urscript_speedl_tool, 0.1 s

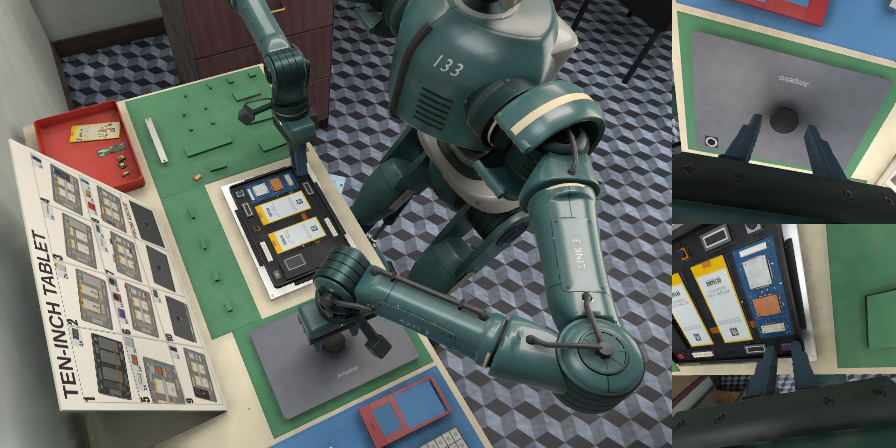R -33 805 676, 11 97 -23, -42 25 87, 19. L 40 797 314, 0 100 0, -90 0 -43, 54. Base. Camera 1693, 4 83 55, 100 -5 0

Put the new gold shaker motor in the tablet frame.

speedl(in_tool([0.000, -0.014, -0.009, -0.56, 0.00, 0.00]), a=5) # right
rq_move(212) # right
speedl(in_tool([0.000, 0.000, 0.000, 0.00, 0.00, 0.00]), a=5) # left
rq_move(130) # left
set_base([0.000, 0.000, 0.00])
